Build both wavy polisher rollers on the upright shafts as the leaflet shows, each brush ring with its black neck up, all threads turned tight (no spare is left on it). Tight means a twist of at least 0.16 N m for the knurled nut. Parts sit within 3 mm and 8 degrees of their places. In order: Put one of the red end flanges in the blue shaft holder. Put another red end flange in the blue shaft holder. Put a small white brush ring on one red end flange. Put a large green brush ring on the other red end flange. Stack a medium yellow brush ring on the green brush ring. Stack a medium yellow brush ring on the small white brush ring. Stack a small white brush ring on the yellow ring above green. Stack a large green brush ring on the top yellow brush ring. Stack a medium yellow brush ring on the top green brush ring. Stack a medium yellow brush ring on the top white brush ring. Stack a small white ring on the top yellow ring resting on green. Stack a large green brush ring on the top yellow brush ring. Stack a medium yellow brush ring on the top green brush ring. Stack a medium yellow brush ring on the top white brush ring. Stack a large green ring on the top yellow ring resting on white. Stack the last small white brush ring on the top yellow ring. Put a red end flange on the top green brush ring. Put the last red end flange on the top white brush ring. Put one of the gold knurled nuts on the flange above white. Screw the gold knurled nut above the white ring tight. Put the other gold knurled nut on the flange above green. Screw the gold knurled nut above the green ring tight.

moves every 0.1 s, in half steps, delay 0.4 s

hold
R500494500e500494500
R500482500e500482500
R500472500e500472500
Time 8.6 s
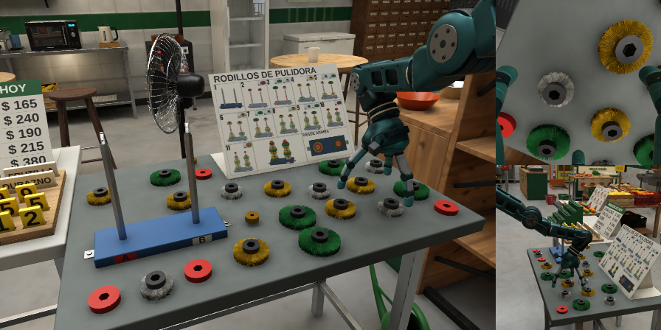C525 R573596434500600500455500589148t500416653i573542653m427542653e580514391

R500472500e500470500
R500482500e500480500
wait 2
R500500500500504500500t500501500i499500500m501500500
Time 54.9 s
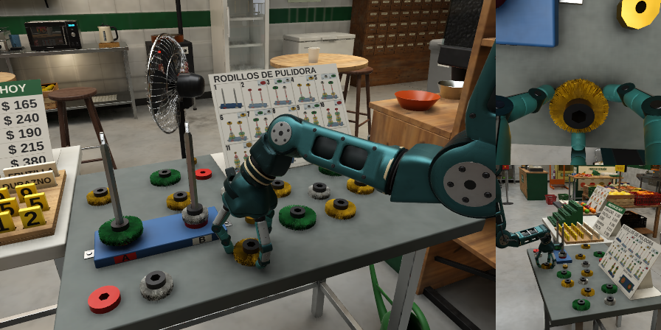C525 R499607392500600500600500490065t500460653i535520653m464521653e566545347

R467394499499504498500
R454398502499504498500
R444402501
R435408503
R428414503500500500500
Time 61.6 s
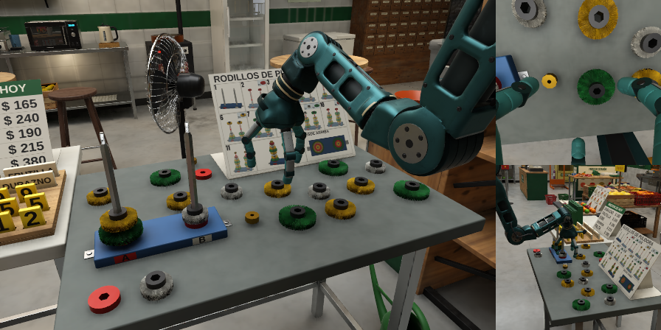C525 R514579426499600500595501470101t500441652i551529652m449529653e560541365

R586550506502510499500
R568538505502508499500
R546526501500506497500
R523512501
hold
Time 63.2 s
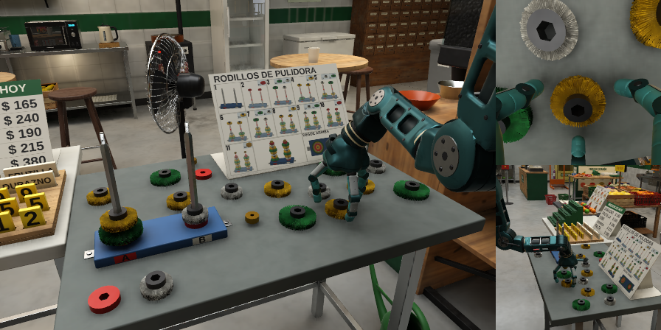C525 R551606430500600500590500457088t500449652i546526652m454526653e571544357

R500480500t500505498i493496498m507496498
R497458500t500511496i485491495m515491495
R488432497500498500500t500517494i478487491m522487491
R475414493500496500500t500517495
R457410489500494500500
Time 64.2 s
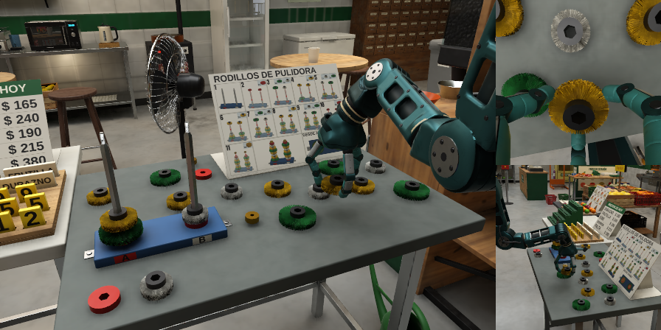C525 R546590429500600501592500460063t500461652i534520652m465520652e570544357

R417430482500496500500
R417430482498496501500
R416432480498494501500
R414432481500494500500
R413436482500494500500
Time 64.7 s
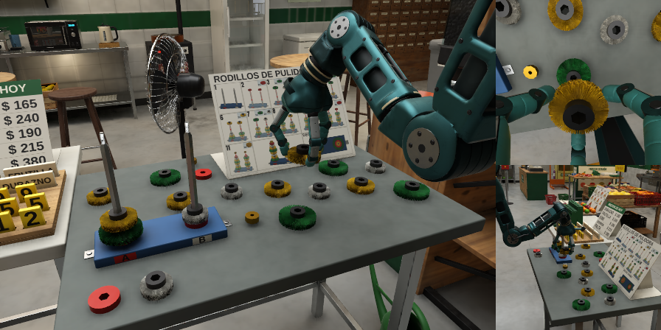C525 R525569424500600500593500464063t500461652i534520652m465520652e563542363

R408442483498492501500
R404450481498492501500
R401460481500492500500
R401476483501494502500
R405490486501496502500
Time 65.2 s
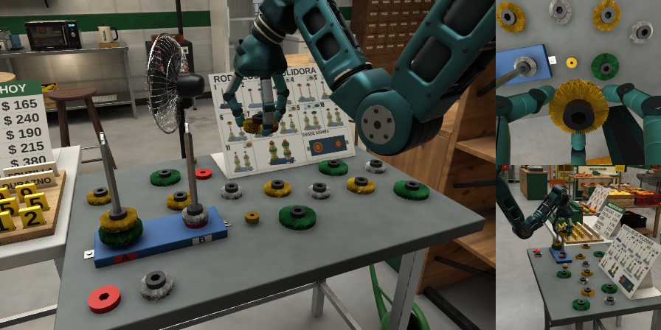C525 R502551419501600500595500469063t500461652i534520652m465520652e549536373

R427500489
R452504493
R479504498
R494502499
hold
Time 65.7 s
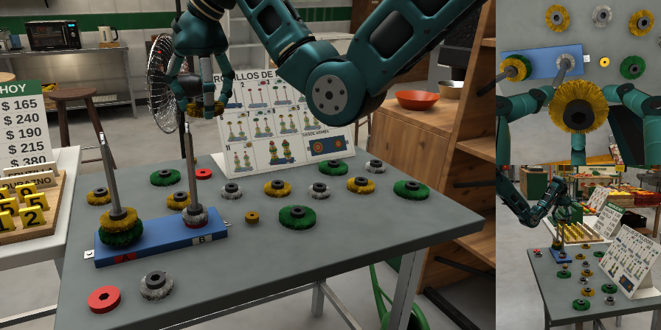C525 R476542414501600500597499475063t500461652i534520652m465520652e531527376

hold
R500514500
R500528500
R501536502500502500500
R501538502
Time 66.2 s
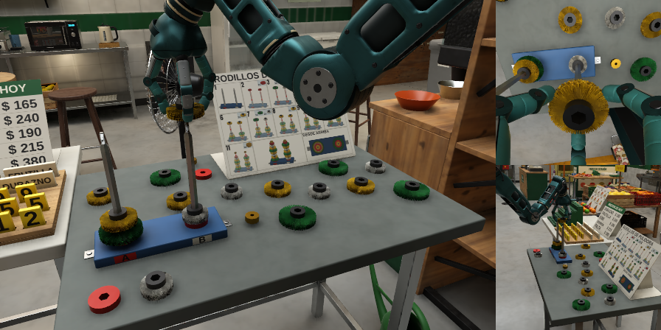C525 R470543413500600500597500475063t500461652i534520652m465520652e528525376

R500540500
R502546499
R500560500
R500574500
R500566500
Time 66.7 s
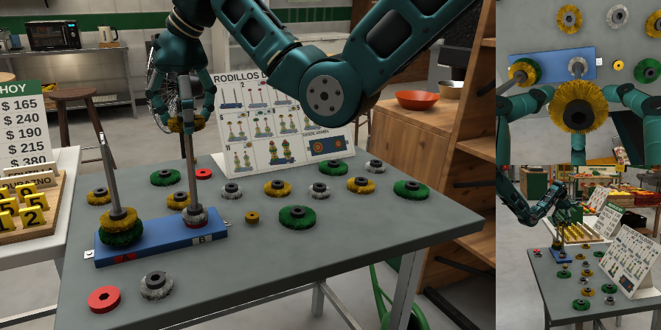C525 R470550413500600500597500474063t500461652i534520652m465520652e531527374

R502550499
R500524500
R500508500
hold
hold
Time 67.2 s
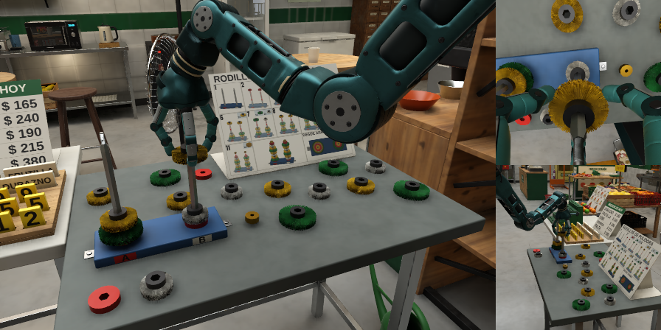C525 R470566413501600500597499474063t500461652i534520652m465520652e535531370

R500498500t500508498i489494497m511494497
Rt500501500i499500500m501500500
R500498500t500499500i501500500m499500500
Rt500498500i501501500m499501500
R500498500t500498500i501501500m499501500
R500496500t500498500i502501500m498501500
R500478500t500492500i507504500m493504500
R500456500t500490500i509505500m492505500
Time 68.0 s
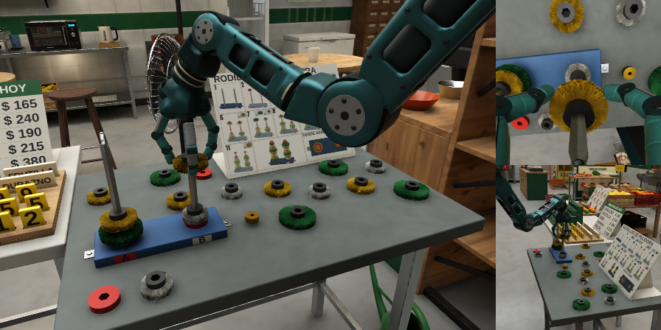C525 R470569413500600500597500474066t500459653i536521653m464521653e536532370

R500428500i507504500
R501412494
R503424463
R503458426
R498508407499496498500
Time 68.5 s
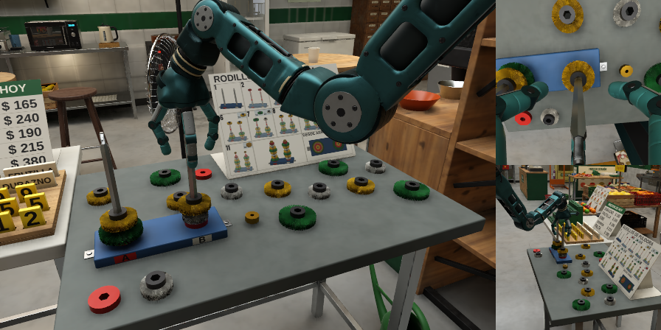C525 R470563413500600500597500474083t500450653i543525653m457525653e535531371

R491546407499492498500
R485572419499490498500
R481586430500488500500
R478594439498488501500
R477594445498488501500
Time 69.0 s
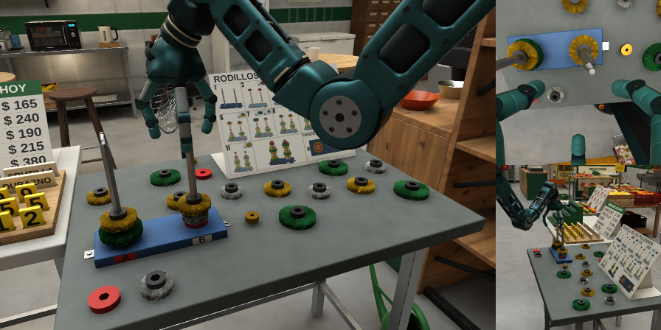C525 R470553398500600501597500476087t500448652i545526653m455526653e533532367

R476596451498490501500
R476598453501490502500
R475596459501490502500
R477590465500490503500
R482570476
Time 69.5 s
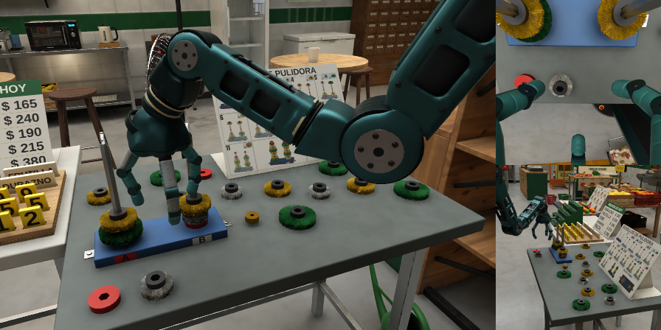C525 R464576380501600500599499486087t500448652i545526653m455526653e539538355

R489548485500496503500
R494522495
hold
R500500500500500500500
R500500500
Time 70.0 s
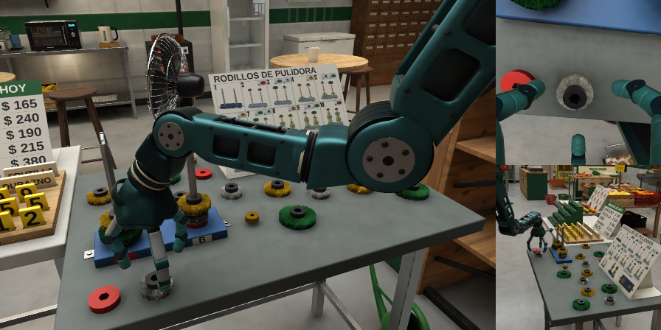C525 R459598371501600500600499493087t500448652i545526653m455526653e540538351

hold
hold
hold
R500518500t500506500i495497500m505497500
R500534500t500511500i490494500m510494500
R500536500t500512500i490494500m510494500
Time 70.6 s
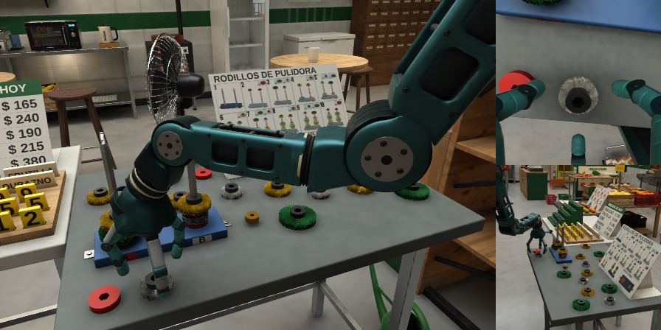C525 R458601370500600500600500494087t500448652i545526653m455526653e539538351

R500526500t500512500i489494500m511494500
R500514500t500512500i489494500m511494500
Rt500512500i489494500m511494500
Rt500512500i489494500m511494500
R501498502t500503499i495497498m505497498
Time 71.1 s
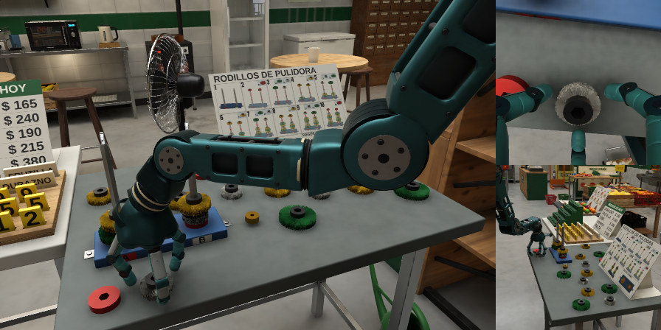C525 R458606370500600500600500494070t500457653i537522653m462522653e538538351

R501484502t500509496i487493494m513492494
R500462500t500515493i480488490m521488490
R498434501500496500500t500517493i479488490m522488490
R500414500500492500500
R499400506500486500500
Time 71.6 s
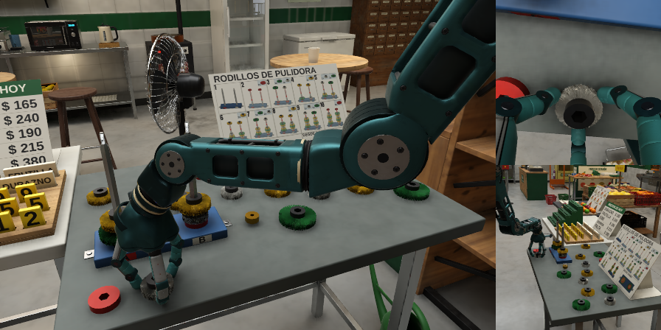C525 R458607371500600500600500494051t500467654i529517654m470517654e538538351

R497398510499482498500
R490396517499482498500
R484398522500480500500
R479400528500478500500
R475402533499478498500
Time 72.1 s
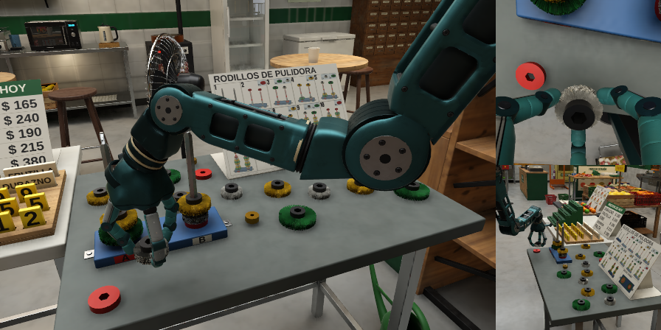C525 R458587371499600500600501502049t500468652i528516652m471517652e539538352

R470406540499480498500
R463412544499480498500
R456422555500478500500
R449434562500478500500
R446456565500478500500
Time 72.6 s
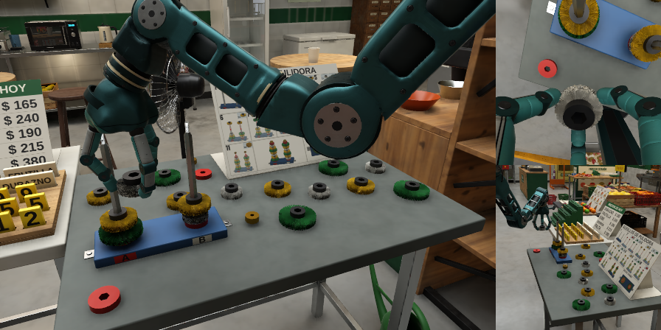C525 R454562377499600500598501519049t500468652i528516652m471517652e528531359

R446476565500480500500
R455492550500486500500
R470502534501490502500
R486504515
hold
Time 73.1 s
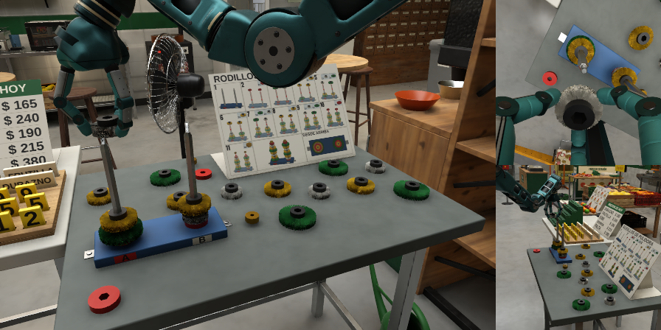C525 R440543394500600500592500540049t500468652i528516652m471517652e512512372

hold
hold
R498510501500498500500
R497518500500494500500
R499526498
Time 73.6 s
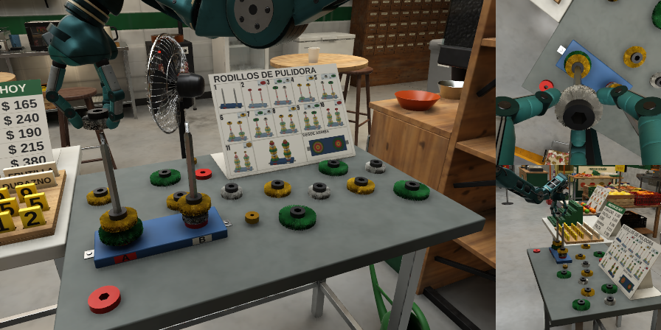C525 R435543400500600500589500546049t500468652i528516652m471517652e506501377

R500530500
R500534500
R500534500
R502540499
R500546500
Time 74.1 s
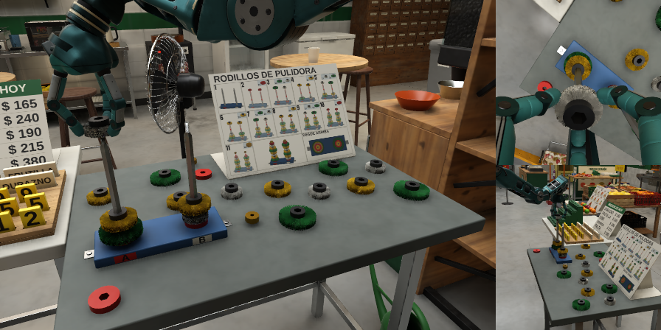C525 R434547400500600500588500548049t500468652i528516652m471517652e507502377

R500558500
R500566500
R501558502
R498540501
R498520501
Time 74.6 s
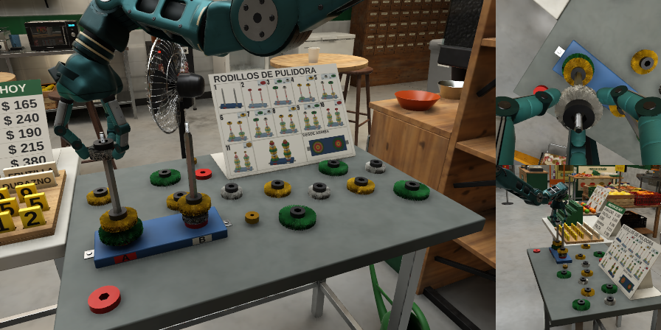C525 R434557400500600500588500548049t500468652i528516652m471517652e508504377

hold
hold
Rt500512496i485492494m516491494
R500498500t500504499i495497499m506497499
Rt500499500i501500500m499500500
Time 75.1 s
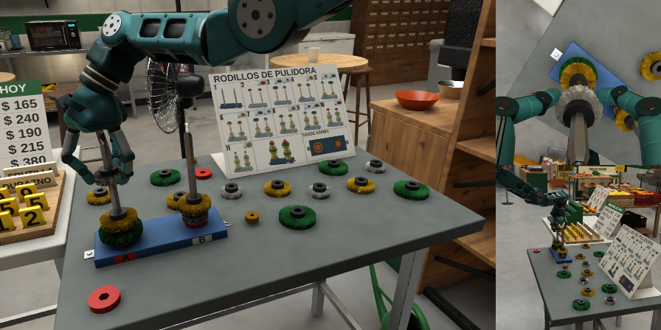C525 R434570400500600500588500548049t500468652i528516652m471517652e507503377

Rt500499500
Rt500498500i501501500m499501500
R500496500t500498500i502501500m498501500
R501480502t500494500i505503500m495503500
R501458502t500489500i509505500m490506500
R500430500t500485500i513507500m487507500
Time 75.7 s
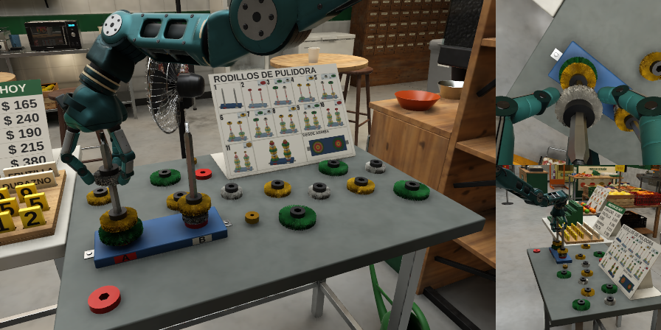C525 R434569400500600500588500548052t500466652i530517653m469518653e507503377

R503408500t500483500i515509500m485508500
R521404512499512498500t500482500i516509500m485509500
R545414527499526498500t500484500i515509500m486508500
R570442541499532498500m491505499
R586470549499534498500m495503499
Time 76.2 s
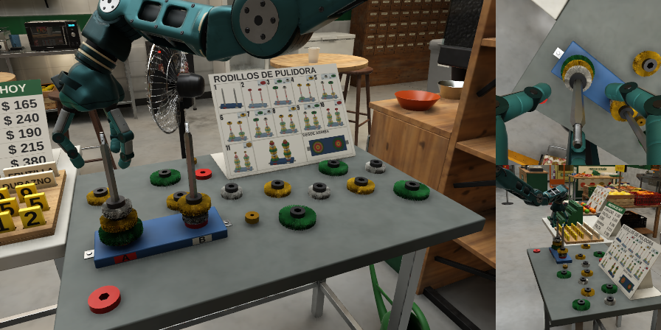C525 R434561400500600500588500548072t500455653i538522653m461523653e508504377

R594502550499536498500
R597526548499536498500t500499500
R594546540499534498500
R592556534500532497500
R589562529502530499500
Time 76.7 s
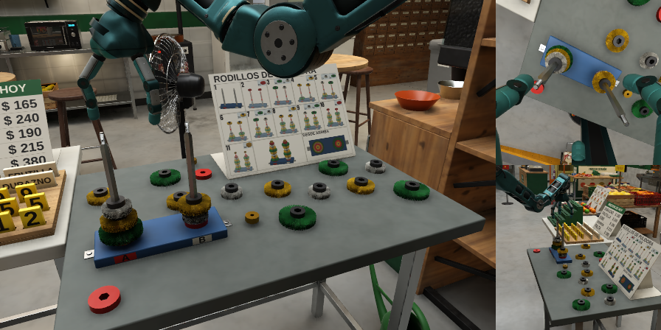C525 R447542408499600500596501528114t500435653i557533653m444533653e515511379

R585566524502530499500
R584570520499530498500
R585572517499530498500
R584572513502532499500
R582574510502532499500
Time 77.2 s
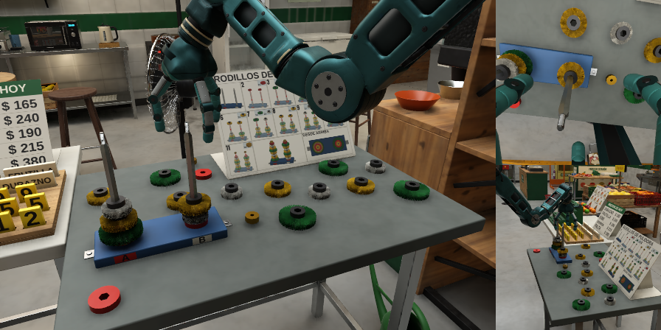C525 R472553418499600500600501498116t500434653i557533653m443533652e533527378

R579576506500530500500
R580576504500530500500
R583576501502532499500
R582574500502532499500
R578572498502530499500
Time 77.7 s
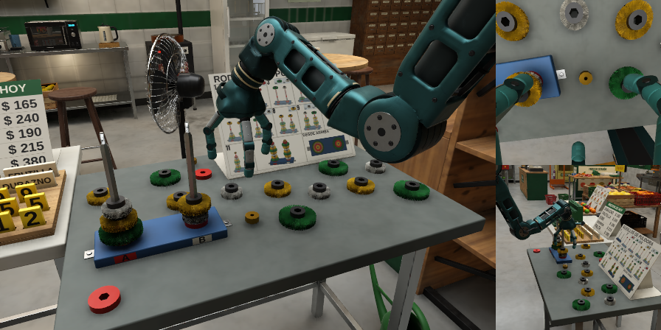C525 R497575423500600500594500466116t500434653i557533653m443533652e550538369

R571566495500528500500
R555552494500520500500
R536534496502514499500
R518516497
hold
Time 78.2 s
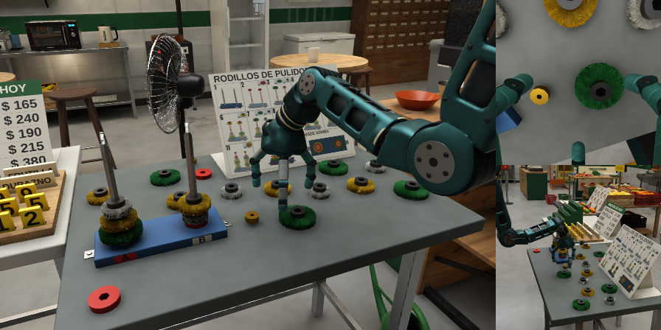C525 R518594423500600500581500441116t500434653i557533653m443533652e564544356

hold
R498500501
hold
R500510500t500506500i496498500m505497500
R500526500t500512500i492495500m510494500
R500534500t500512500i491495500m511494500
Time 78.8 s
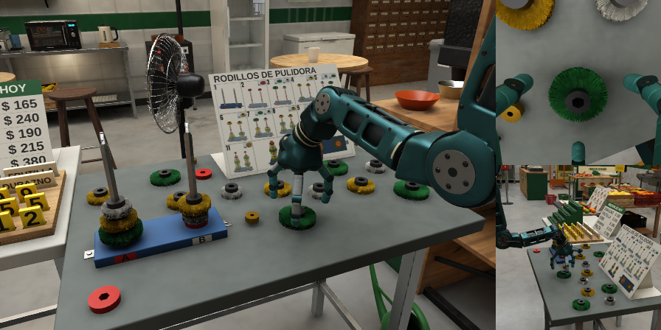C525 R525601422500600500575500434116t500434653i557533653m443533652e568545351

R500532500i491495500m511494500
R500522500t500504500i490494500m511494500
R500510500t500503500i490494500m511494500
Rt500505500i490494500m510494500
Rt500507500i490494500m504498500
